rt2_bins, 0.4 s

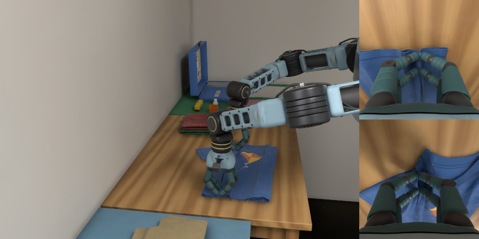R 496 -158 14, 1 0 -100, -100 7 -1, 0, tips 18 -11 128, 19 5 127, -19 7 128, -19 -8 128. L 518 191 14, 1 0 -100, 100 -6 1, 0, tips 19 9 128, 19 -7 128, -19 -7 128, -19 9 128. Base. Camera 397 1295 624, 20 -92 -33, -98 -21 -3

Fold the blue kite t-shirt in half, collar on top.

0 123 128 136 128 129 130 255 128 128 128 128 128 128 128 128 128 128 128 128 123 129 135 128 128 128 255 128 128 128 128 128 128 128 128 128 128 128 128 128 128 128
